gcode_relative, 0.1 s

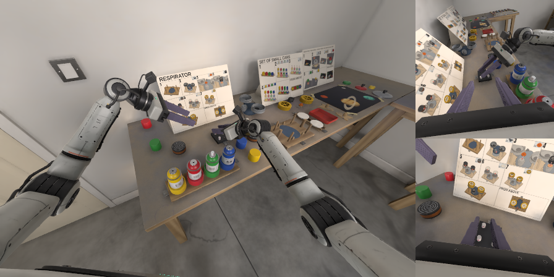R 695 14 61, 58 58 -57, 71 -70 0, 32. L 609 134 187, 39 -68 -61, -87 -50 0, 63. Base. Head 6 45. Camera 151 8 532, 71 7 -71, 10 -99 0

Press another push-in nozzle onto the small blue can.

G4 P0
